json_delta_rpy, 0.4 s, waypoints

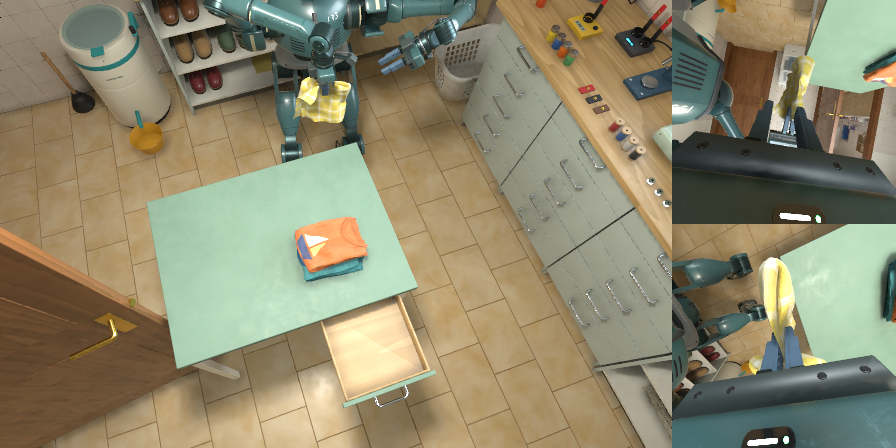R 382 -7 1095, 1 1 -100, 100 2 1, 5. L 326 197 1108, 4 -87 -50, 100 4 1, 30. Base. Camera 1317 -126 2184, -40 7 -92, 16 99 0

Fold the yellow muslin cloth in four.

{"right": {"position": {"x": 0.9, "y": 0.8, "z": 0.3}, "grip": 0.06}, "left": {"position": {"x": 0.9, "y": 0.0, "z": -0.1}}, "base": {"forward": 2.3, "left": 39.2, "turn_left": -4.4}}
